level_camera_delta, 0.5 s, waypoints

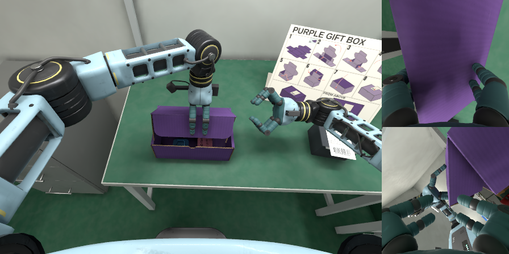R 177 449 348, -100 2 4, -1 70 -71, 36, tips 19 -26 110, 19 26 110, -19 26 110, -19 -26 110. L 24 478 344, -1 99 -16, 4 16 99, 97, tips 19 57 131, 19 -57 131, -19 -56 131, -19 57 131. Base. Head 0 57. Camera 641, 0 84 54, 100 0 0

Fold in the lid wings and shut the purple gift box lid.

R505498500500500500501t500500500i500501500m500501500r500500500 L500503502501500500496t500499499i500502500m500504501r500500499 B500500500
